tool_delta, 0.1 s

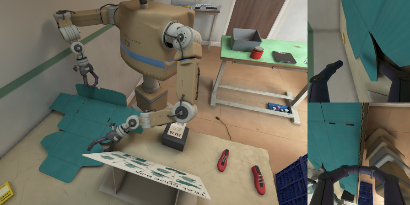R -385 559 709, 15 96 -23, 31 17 94, 0, tips 0 -6 130, 0 8 129. L -309 681 352, -80 42 -43, 37 91 20, 74, tips 0 46 146, 0 -45 146. Base. Camera 735, -2 70 71, 100 3 0

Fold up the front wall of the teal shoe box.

R506507527504500500500t500515488i500477483 L509494510500503502499t500500500i500500500
